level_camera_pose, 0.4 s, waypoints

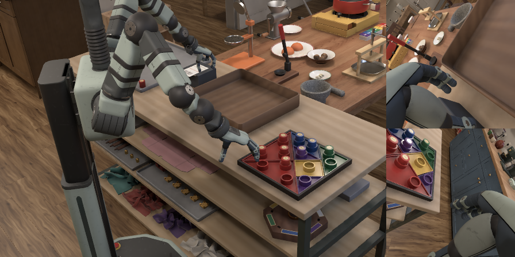R 60 835 1159, 0 100 0, 99 0 11, 81, tips 13 -10 103, 18 89 104, 3 90 105, -11 90 102. L -22 923 1969, 2 100 -2, -92 1 -40, 49, tips 12 -9 105, 20 -71 105, 5 -70 105, -8 -34 56. Base. Camera 1039, -5 53 85, 100 9 0
R515709540500600500599500511081t500500500i500500500m500500500r500500500 L495731742502600498408501460049t500500500i500500500m500500500r500500500 B500500500

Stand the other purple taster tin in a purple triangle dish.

L475731774502600498426500432049
